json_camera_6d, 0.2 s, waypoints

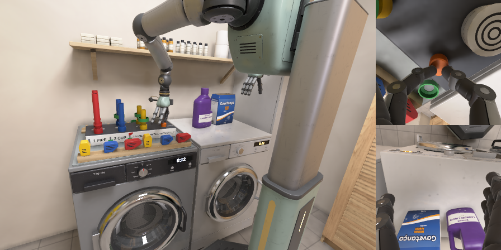R 396 -200 1076, -6 95 30, -81 13 -58, 126, tips 0 -75 145, 23 74 147, 0 74 147, -23 74 147. L -144 -27 1058, -7 95 30, 32 -26 91, 6, tips 0 14 145, 23 -100 131, 0 -10 145, -23 -103 129. Base. Camera 409, 6 -95 -30
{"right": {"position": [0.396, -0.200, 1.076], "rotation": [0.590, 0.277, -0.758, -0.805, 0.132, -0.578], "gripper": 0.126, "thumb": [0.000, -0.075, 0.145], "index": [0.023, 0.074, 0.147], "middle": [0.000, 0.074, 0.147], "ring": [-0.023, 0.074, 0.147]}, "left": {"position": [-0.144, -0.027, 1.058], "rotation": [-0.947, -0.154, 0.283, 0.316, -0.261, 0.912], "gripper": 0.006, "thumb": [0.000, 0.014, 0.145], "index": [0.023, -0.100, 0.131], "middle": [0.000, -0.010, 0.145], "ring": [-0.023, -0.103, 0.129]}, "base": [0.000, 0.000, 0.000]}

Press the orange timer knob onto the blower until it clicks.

{"right": {"position": [0.396, -0.200, 1.076], "rotation": [0.590, 0.277, -0.758, -0.805, 0.134, -0.578], "gripper": 0.126, "thumb": [0.000, -0.075, 0.145], "index": [0.023, 0.074, 0.147], "middle": [0.000, 0.074, 0.147], "ring": [-0.023, 0.074, 0.147]}, "left": {"position": [-0.145, -0.022, 1.059], "rotation": [-0.947, -0.154, 0.283, 0.315, -0.260, 0.913], "gripper": 0.000, "thumb": [0.000, 0.013, 0.145], "index": [0.023, -0.102, 0.129], "middle": [0.000, -0.010, 0.146], "ring": [-0.023, -0.103, 0.130]}, "base": [0.000, 0.000, 0.000]}
